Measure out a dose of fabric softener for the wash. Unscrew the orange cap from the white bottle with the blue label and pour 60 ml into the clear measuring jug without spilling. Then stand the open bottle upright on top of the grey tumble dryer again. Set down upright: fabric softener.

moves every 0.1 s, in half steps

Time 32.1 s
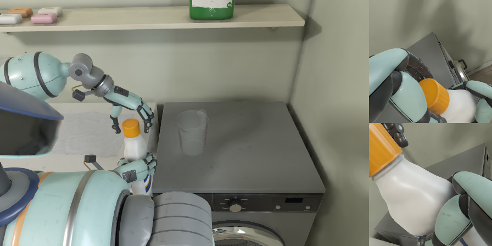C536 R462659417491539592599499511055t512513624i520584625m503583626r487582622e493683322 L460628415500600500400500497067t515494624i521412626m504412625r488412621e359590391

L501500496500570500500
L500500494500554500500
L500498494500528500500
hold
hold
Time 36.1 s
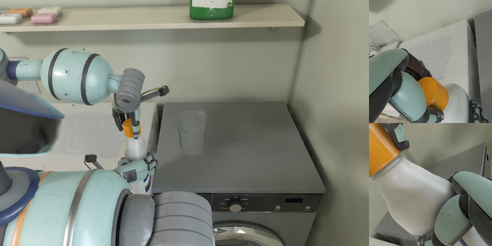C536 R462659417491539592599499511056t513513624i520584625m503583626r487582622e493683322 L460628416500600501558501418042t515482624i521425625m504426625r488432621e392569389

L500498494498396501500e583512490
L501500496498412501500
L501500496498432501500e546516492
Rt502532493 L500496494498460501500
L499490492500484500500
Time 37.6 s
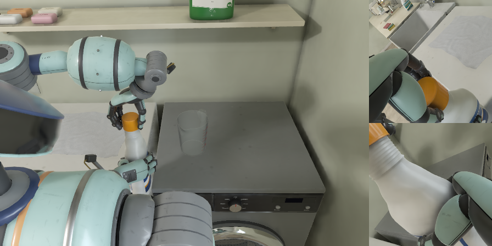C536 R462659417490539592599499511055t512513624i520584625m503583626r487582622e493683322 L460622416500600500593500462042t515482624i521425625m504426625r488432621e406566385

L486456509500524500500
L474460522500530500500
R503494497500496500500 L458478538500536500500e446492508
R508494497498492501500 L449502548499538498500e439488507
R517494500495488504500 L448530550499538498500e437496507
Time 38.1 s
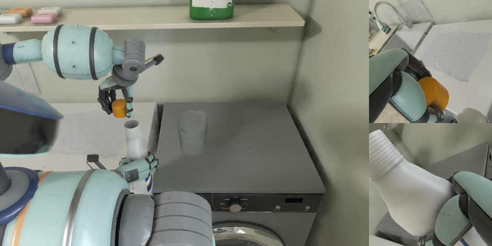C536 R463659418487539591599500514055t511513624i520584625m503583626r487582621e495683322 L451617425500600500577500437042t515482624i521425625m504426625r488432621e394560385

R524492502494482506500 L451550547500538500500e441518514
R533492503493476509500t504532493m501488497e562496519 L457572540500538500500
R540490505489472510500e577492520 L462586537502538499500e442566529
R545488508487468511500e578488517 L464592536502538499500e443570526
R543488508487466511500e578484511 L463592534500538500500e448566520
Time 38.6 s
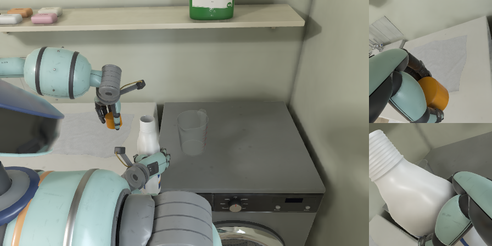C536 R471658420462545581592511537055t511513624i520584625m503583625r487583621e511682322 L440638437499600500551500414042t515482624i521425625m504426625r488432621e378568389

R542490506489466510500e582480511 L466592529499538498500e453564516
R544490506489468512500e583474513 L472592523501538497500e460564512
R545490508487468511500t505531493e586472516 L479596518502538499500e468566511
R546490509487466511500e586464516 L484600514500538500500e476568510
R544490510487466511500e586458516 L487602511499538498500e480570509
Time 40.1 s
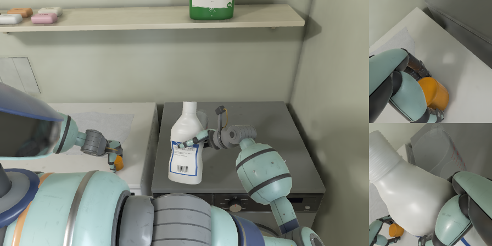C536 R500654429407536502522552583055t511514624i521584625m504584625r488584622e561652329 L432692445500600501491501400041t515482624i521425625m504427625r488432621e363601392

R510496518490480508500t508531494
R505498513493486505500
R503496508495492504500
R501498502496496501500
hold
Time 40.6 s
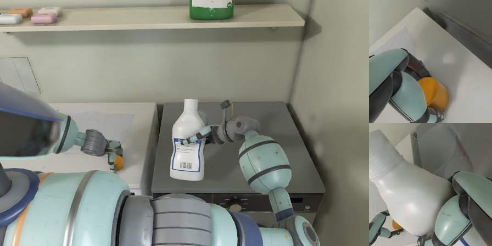C536 R501654432406532491511556582055t512514624i521584625m504584625r488583622e559652336 L432692445500600501491501400041t515482624i521425625m504427625r488432621e363601392

hold
hold
R501496497497502499500 Lt502483497i500510498m500506498
R502496499496502499500 Lt499500500i500501500m500501500
R502496499492500501500 Lt500501500i500499500m500499500r500499500
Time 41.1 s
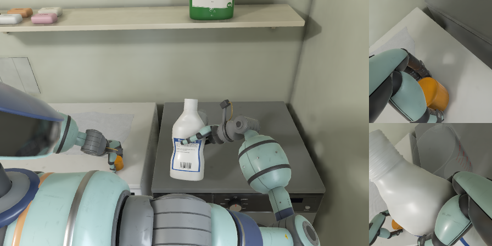C536 R501654432406532492512557581055t512514624i521584625m504584625r488583622e559651336 L432692445500600501491501400044t514484624i521425625m504426625r488432621e363601392

R501496502489500500500
R501496502487502500500 Lt501500500i500499500m500498500r500498500
R501496504487502500500 Li500498500r500498500
R501496504485500499500 Lt501504500i500494500m500494500r500495500
R501494504485500499500 L498504494t501508500i500489500m500490500r500488500
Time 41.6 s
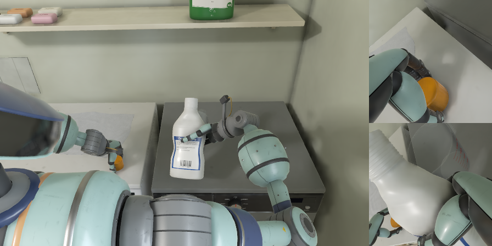C536 R501654434406531488512566574055t512514624i521584625m504584625r488584622e558650340 L432692445500600501491501400049t514485624i521422625m504422625r488427622e363601392

R501496502485502501500t508531493i499481498 L498496494t501512500i500485500m500486500r500487500
R501498502485502501500 L498486494t501515500i500483500m500484500r500486500
R501496502485502501500 L497468492502500499500t500507500i500489499m500487499r500490500
R501496502487500500500 L498450488506502498500t500501500i500501500m500498500
R500496500485500501500 L495430479510506499500t500497500i500506500m500504500r500498500e483468495
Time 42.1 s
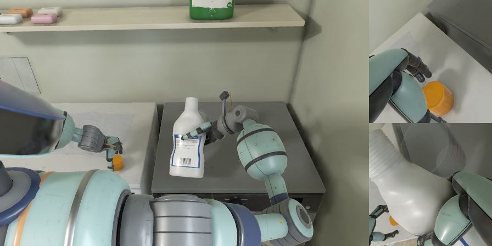C536 R501654435405528486512574566055t513514624i520585625m504584625r488584622e557648344 L432685444501600503490503401077t515498624i521407625m504406625r488410622e360598391

R501496497485500501500 L494416470516508497500e476458491
R501494497485500501500 L492410465521512495500m500503500e463458485
R501496496485500501500 L489416457526516495500
R501496497485500501500 L490418453530518494500
R501496496485500501500 L489422451532518493500
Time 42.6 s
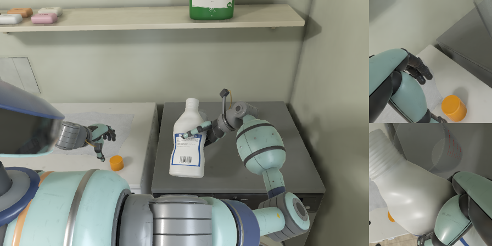C536 R502654436405525482511582557055t513514624i520585625m504584625r488584622e556646348 L430662436507597525478526406071t515496624i521410625m504410625r487410622e348587386

R499494496486502503500 L490430453531516491500e456492477
R500496494486502503500 L490436453531516491500
R500494494485500501500 L492446460525514493500
R501496496485500501500 L493456468520512495500
R499494496485500501500 L497470478514508497500
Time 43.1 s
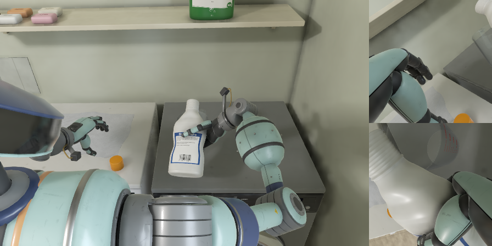C536 R501654435404521480509588547055t513514624i520585625m504584625r488584622e555645350 L428648427517588544469548418071t515496624i521410625m504410625r487410622e336586380

R500496494484500501500 L497482484508504499500
R502494493484500501500 L499492490504502499500
R501494491485500501500
R499494492488500502500
R497494492488500502500
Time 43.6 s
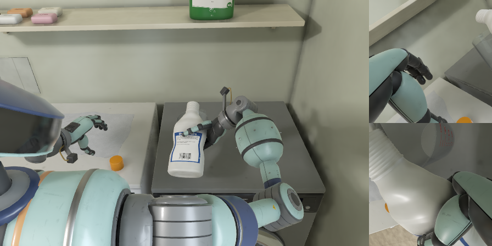C536 R501654434404517478508593537055t513514624i520585625m504584625r488584622e554643353 L428646426518587546469550419071t515496624i521410625m504410625r487410622e335586379

R498496494490500501500
hold
hold
hold
hold
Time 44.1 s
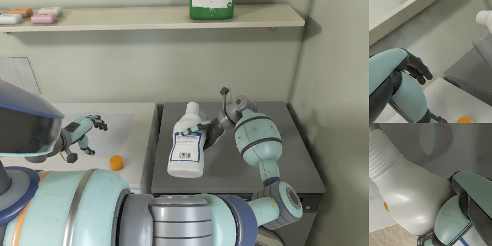C536 R501654434404516477507594534055t513514624i520585625m504584625r488584622e553643354 L428646426518587546469550419071t515496624i521410625m504410625r487410622e335586379

hold
R500494494
hold
hold
hold
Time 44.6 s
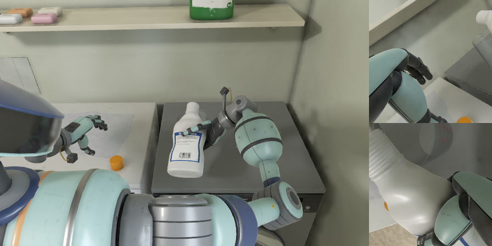C536 R501654434404516477507594534055t513514624i520585625m504584625r488584622e554643353 L428646426518587546469550419071t515496624i521410625m504410625r487410622e335586379

R500494494494500500500
R500494494490500501500
R498492494488500502500
R498492494489500500500
R498492494492502501500
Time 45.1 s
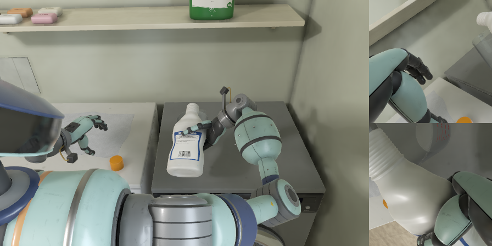C536 R501653434404514476507596528055t513514624i520585625m504584625r488584622e553643355 L428646426518587546469550419071t515496624i521410625m504410625r487410622e335586379

R501494496
R501496496498500501500
hold
hold
R500494494496500499500
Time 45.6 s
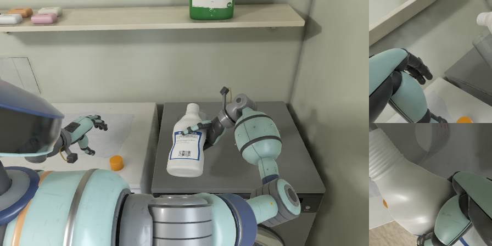C536 R501653434404513476506596527055t513514624i520585625m504584625r488584622e553643355 L428646426518587546469550419071t515496624i521410625m504410625r487410622e335586379

R500494494494500500500
R500492494492500501500
R498492494492500501500
hold
hold
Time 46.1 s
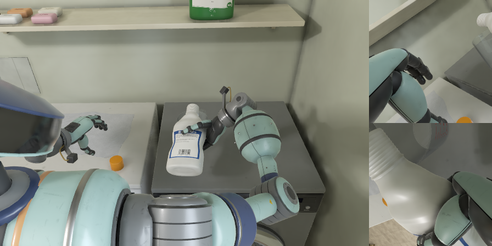C536 R501652434404511476506597523055t514514624i520585625m504584625r488584622e552642356 L428646426518587546469550419071t515496624i521410625m504410625r487410622e335586379

R501496496
hold
hold
R500494494496502499500
R500494494494502500500
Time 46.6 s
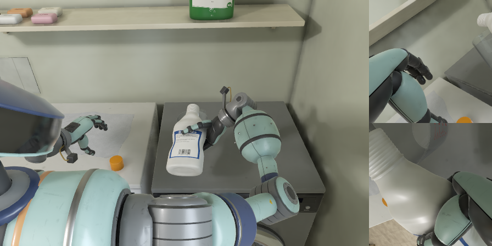C536 R501652434404511476506597522055t514514624i520585625m504584625r488584622e552642356 L428646426518587546469550419071t515496624i521410625m504410625r487410622e335586379

R501494496494500500500
R499494496t504533492i500478497m500484497r500495499
hold
hold
hold
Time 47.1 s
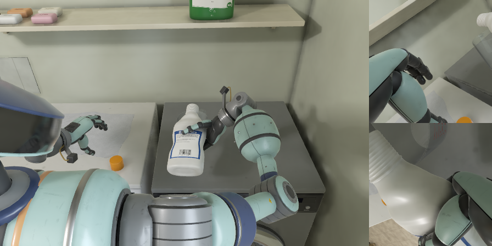C536 R501652434404511476506598520055t511514624i521585626m504584626r488585621e552642357 L428646426518587546469550419071t515496624i521410625m504410625r487410622e335586379

hold
R500494494496500501500
hold
R501494496496500499500
hold
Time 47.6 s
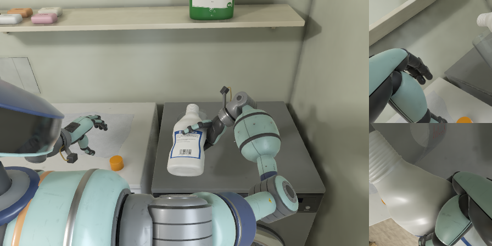C536 R501652434404510475505598519055t511514624i521585626m504584626r488585621e552641357 L428646426518587546469550419071t515496624i521410625m504410625r487410622e335586379

Rt506533492r500495500
hold
hold
hold
R499494496496500501500
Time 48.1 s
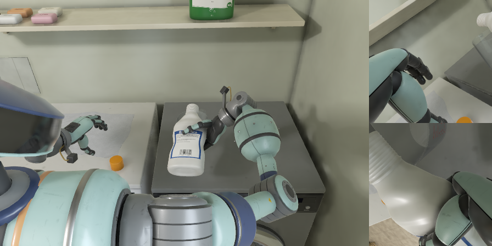C536 R501652434404510475505598519055t510515624i521585626m504585626r488585621e552641357 L428646426518587546469550419071t515496624i521410625m504410625r487410622e335586379

hold
R498494494496502499500
hold
hold
R501494496498500501500
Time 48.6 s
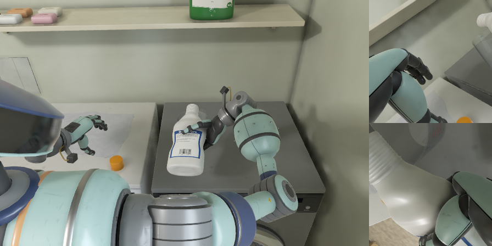C536 R501652434403509476505598517055t510515624i521585626m504585626r488585621e552641357 L428646426518587546469550419071t515496624i521410625m504410625r487410622e335586379

hold
hold
hold
hold
R500494494496500499500
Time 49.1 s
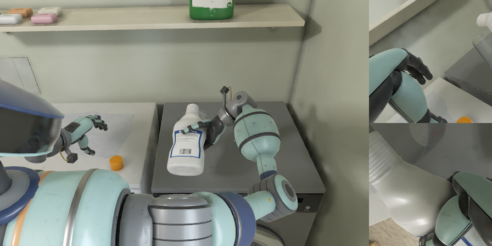C536 R501652434403509476505598517055t510515624i521585626m504585626r488585621e552641357 L428646426518587546469550419071t515496624i521410625m504410625r487410622e335586379

hold
R499494496496500499500
hold
hold
hold
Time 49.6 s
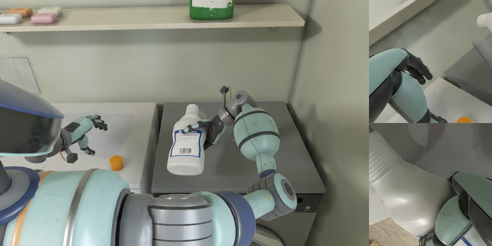C536 R501652434404509475505599515055t510515624i521585626m504585626r488585621e551641358 L428646426518587546469550419071t515496624i521410625m504410625r487410622e335586379

hold
hold
R500494494496500501500
hold
R499494496496500501500
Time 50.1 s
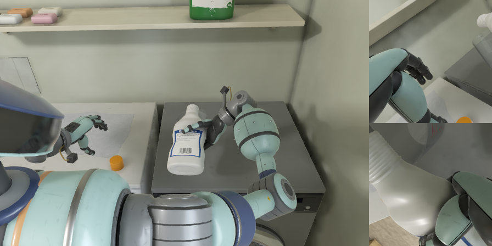C536 R501651434404508475504599514055t510515624i521585626m504585626r488585621e551641358 L428646426518587546469550419071t515496624i521410625m504410625r487410622e335586379

hold
hold
hold
hold
hold
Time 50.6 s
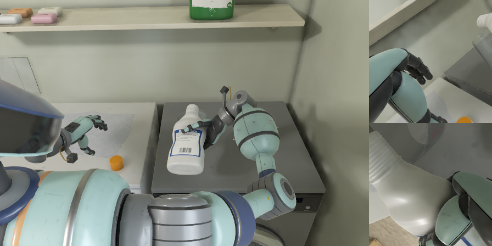C536 R501651434404507475504599514055t511515624i521585626m504585626r488585621e551641358 L428646426518587546469550419071t515496624i521410625m504410625r487410622e335586379

R500494494496500499500
hold
R500492494496500499500
R501494496
hold
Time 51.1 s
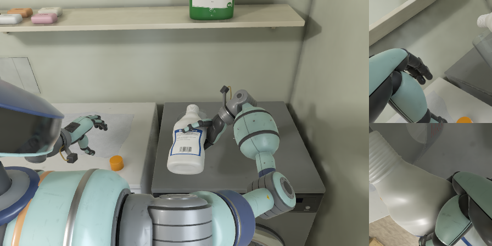C536 R501651434404507475504599512055t511515624i521585626m504585626r488585621e551640359 L428646426518587546469550419071t515496624i521410625m504410625r487410622e335586379

hold
R498494494
hold
hold
hold
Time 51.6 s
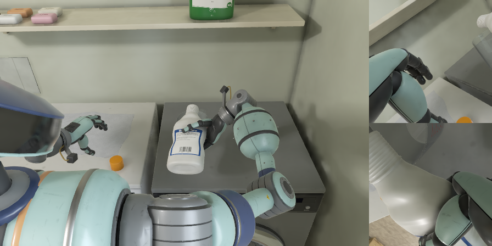C536 R501651434404507475504599512055t511515624i521585626m504585626r488585621e551640359 L428646426518587546469550419071t515496624i521410625m504410625r487410622e335586379

R501494496496502499500e490484520
Re493482522
R501494496496500501500
hold
R498494494
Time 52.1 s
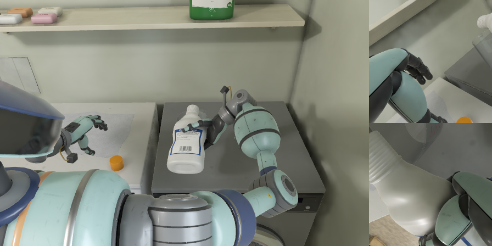C536 R501651434403506475504599510055t511515624i521585626m504585626r488585621e552639359 L428646426518587546469550419071t515496624i521410625m504410625r487410622e335586379

hold
hold
R500494494497500499500
R501492496496500499500
hold
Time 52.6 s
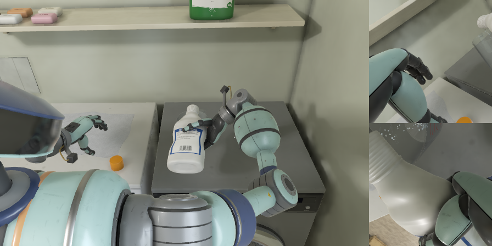C536 R501650434403506474504600509055t511515624i521585626m504585626r488585621e552639359 L428646426518587546469550419071t515496624i521410625m504410625r487410622e335586378

hold
R498496494
hold
hold
hold
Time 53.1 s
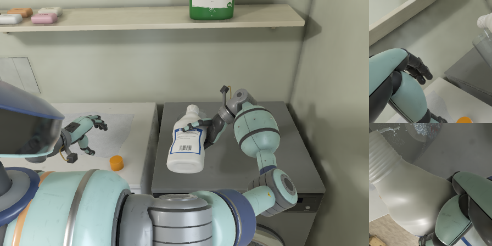C536 R501650434404506474504600509055t511515624i521585626m504585626r488585621e552639360 L428646426518587546469550419071t515496624i521410625m504410625r487410622e335586379

hold
hold
hold
R498494494496502499500
hold
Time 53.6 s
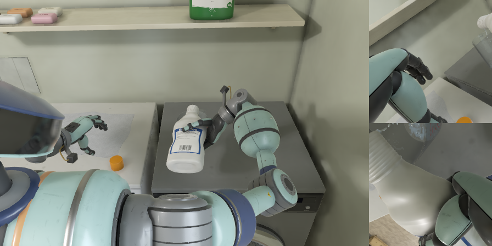C536 R501650434403506475504600507055t511515624i521585626m504585626r488585621e552639360 L428646426518587546469550419071t515496624i521410625m504410625r487410622e335586379

R499494496498500501500
R501494496
hold
hold
hold
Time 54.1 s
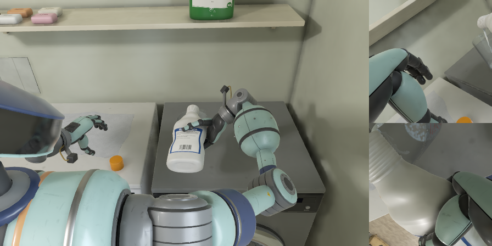C536 R501650434403505475503600508055t511515624i521585626m504584626r488585621e551639360 L428646426518587546469550419071t515496624i521410625m504410625r487410622e335586379

hold
hold
hold
hold
hold
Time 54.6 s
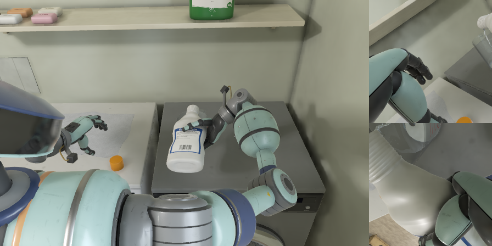C536 R501650434403505475503600508055t511515624i521585626m504584626r488585621e551639360 L428646426518587546469550419071t515496624i521410625m504410625r487410622e335586379

hold
hold
R498494494497500499500
hold
hold
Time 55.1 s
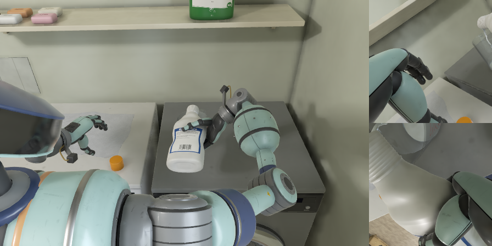C536 R501650434403506475504600507055t511515624i521585626m504584626r488585621e551638360 L428646426518587546469550419071t515496624i521410625m504410625r487410622e335586379

R501494496498500501500
hold
hold
R498496494
hold
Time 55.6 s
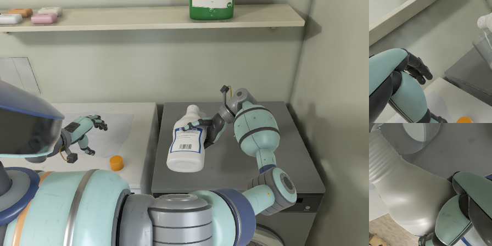C536 R501650434403505474503600507055t511515624i521585626m504584626r488585621e551638360 L428646426518587546469550419071t515496624i521410625m504410625r487410622e335586379

hold
hold
hold
hold
hold
